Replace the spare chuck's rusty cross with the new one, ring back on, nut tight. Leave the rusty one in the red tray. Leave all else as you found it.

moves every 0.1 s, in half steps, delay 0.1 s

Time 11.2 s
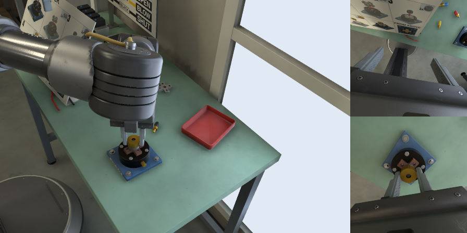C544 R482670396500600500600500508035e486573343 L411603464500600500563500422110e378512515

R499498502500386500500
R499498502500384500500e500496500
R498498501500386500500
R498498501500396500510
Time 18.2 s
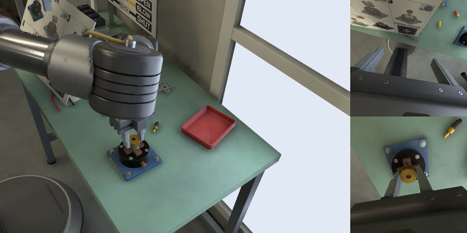C544 R482670397501600500571500570035e486572343 L411603464500600500563500422110e378512515

R499498502500392500510
R499498502500430500508
hold
hold
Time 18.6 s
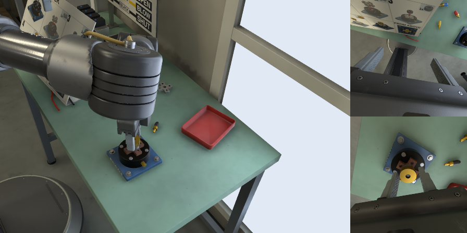C544 R482669397501600500518499598045e486573343 L411603464500600500563500422110e378512515

R499500498499508502500
R501500498499546502500e501494504
R501500498500586500500
R500500500500610500500
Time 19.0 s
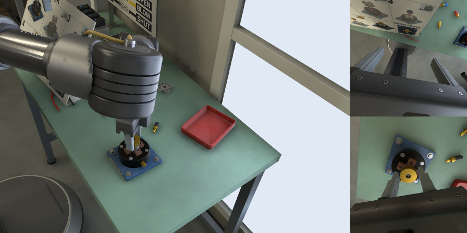C544 R482669397500600500537500593043e486572343 L411603464500600500563500422110e378512515

R498500499500614500500
R500500500500614500500e500498500
R498500499500614500500
R499500502500614500500
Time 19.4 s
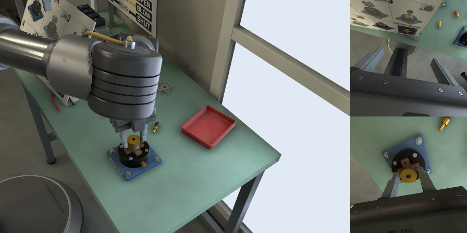C544 R482669397500600500593500538043e486573343 L411603464500600500563500422110e378512515

R499500502500614500500
R500500500500614500500e500498500
R498500499500614500500
R500498500498616499500
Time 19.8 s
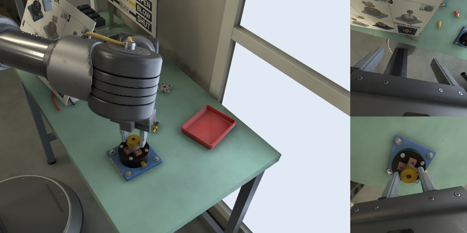C544 R482670397500600500591500460043e486573343 L411603464500600500563500422110e378512515

R500500500498614499500
R499500502500616500500e500498500
R498500499500614500500
R500498500500612500500
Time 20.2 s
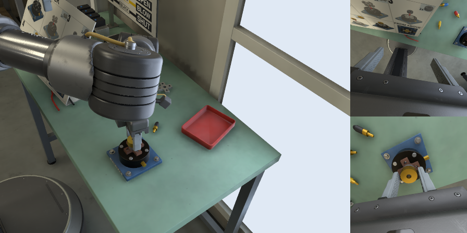C544 R482670397500600500534500406043e486573343 L411603464500600500563500422110e378512515

R500498500500616500500
R500500500500614500500e499502502
R500500500500614500500
R500500500500612500500
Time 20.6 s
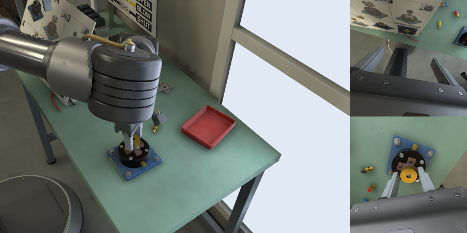C544 R482669397500600500455500411043e486574343 L411603464500600500563500422110e378512515

R498500499500614500500e499498502
R498500499500614500500
R500498500500616500500
R500500500499616502500
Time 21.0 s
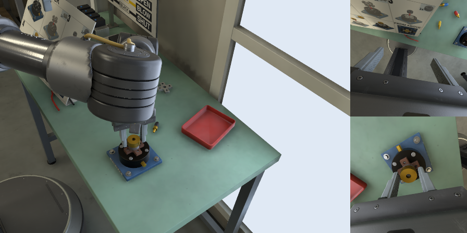C544 R482669397500600500404500471043e486573343 L411603464500600500563500422110e378512515

R500500500500614500500
R500500500500614500500e499500502
R499500502500606500500
R499498502500570500500
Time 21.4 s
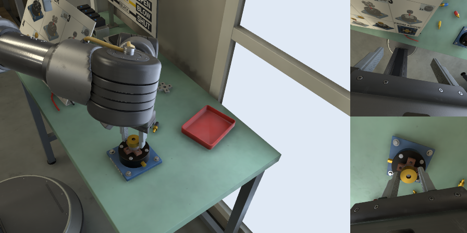C544 R482669397500600500413500549043e486574342 L411603464500600500563500422110e378512515

hold
hold
R500500500500500500482
hold
